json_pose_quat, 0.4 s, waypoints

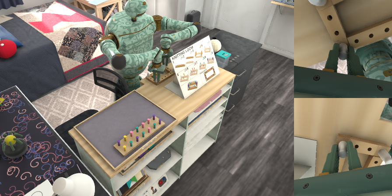R 419 -71 44, 0 1 -100, -90 -45 -1, 17. L 329 108 44, 0 0 -100, -58 -81 0, 17. Base. Camera 1347 -1003 1050, -55 50 -67, 68 73 -2
{"right": {"position": [0.419, -0.071, 0.044], "rotation": [0.004, -0.850, 0.527, 0.001], "gripper": 0.017}, "left": {"position": [0.329, 0.108, 0.044], "rotation": [0.002, -0.952, 0.305, 0.001], "gripper": 0.017}, "base": [0.000, 0.000, 0.000]}

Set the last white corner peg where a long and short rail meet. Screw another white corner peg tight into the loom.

{"right": {"position": [0.419, -0.070, 0.043], "rotation": [0.004, -0.545, 0.839, 0.005], "gripper": 0.008}, "left": {"position": [0.330, 0.108, 0.044], "rotation": [0.000, -0.731, 0.683, 0.002], "gripper": 0.007}, "base": [0.000, 0.000, -0.001]}
